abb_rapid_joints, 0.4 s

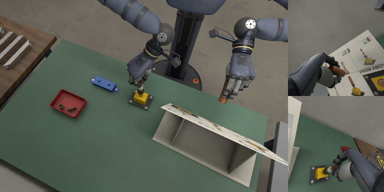R joints 104 21 -114 106 66 -89 125, 535 -95 163, 0 0 -100, 79 -62 0, 3, tips 14 35 124, 23 54 125, 6 54 125, -10 43 56, -22 42 51. L joints 85 62 -91 138 19 -84 90, 519 219 244, 47 6 -88, -87 -12 -47, 20, tips 14 -28 124, 24 -63 125, 7 -62 125, -10 -43 56, -22 -42 51. Torso joints 775. Camera 909 50 830, -43 -15 -89, -33 94 0
T_ROB_R: MoveAbsJ [104.3,21.1,-113.5,106.1,66.5,-89.0,125.1], vmax, fine, tool0;
T_ROB_R: g_MoveTo 3.3;
T_ROB_R: Set_thumb [14.3,35.5,123.5];
T_ROB_R: Set_index [23.4,53.6,124.8];
T_ROB_R: Set_middle [6.4,53.9,124.8];
T_ROB_R: Set_ring [-10.1,43.0,55.9];
T_ROB_R: Set_little [-22.0,41.9,50.9];
T_ROB_L: MoveAbsJ [84.7,61.8,-91.1,138.2,18.7,-83.9,89.5], vmax, fine, tool0;
T_ROB_L: g_MoveTo 19.8;
T_ROB_L: Set_thumb [14.3,-27.7,123.7];
T_ROB_L: Set_index [24.3,-62.9,125.0];
T_ROB_L: Set_middle [6.8,-62.0,124.6];
T_ROB_L: Set_ring [-9.7,-42.7,56.0];
T_ROB_L: Set_little [-21.9,-41.9,51.0];
Set_torso [775.4];

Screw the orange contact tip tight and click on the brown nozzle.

T_ROB_R: MoveAbsJ [100.7,10.1,-111.5,84.2,88.6,-106.2,156.5], vmax, fine, tool0;
T_ROB_R: g_MoveTo 0.0;
T_ROB_R: Set_thumb [17.4,47.6,119.5];
T_ROB_R: Set_index [21.9,47.3,122.6];
T_ROB_R: Set_middle [6.1,48.4,122.4];
T_ROB_R: Set_ring [-10.4,42.4,56.1];
T_ROB_R: Set_little [-21.6,41.9,50.8];
T_ROB_L: MoveAbsJ [84.8,61.7,-91.0,138.2,18.9,-83.9,89.5], vmax, fine, tool0;
T_ROB_L: g_MoveTo 4.6;
T_ROB_L: Set_thumb [16.5,-45.6,118.5];
T_ROB_L: Set_index [22.4,-53.0,122.2];
T_ROB_L: Set_middle [6.5,-54.7,121.2];
T_ROB_L: Set_ring [-10.2,-42.3,56.1];
T_ROB_L: Set_little [-21.3,-41.1,51.7];
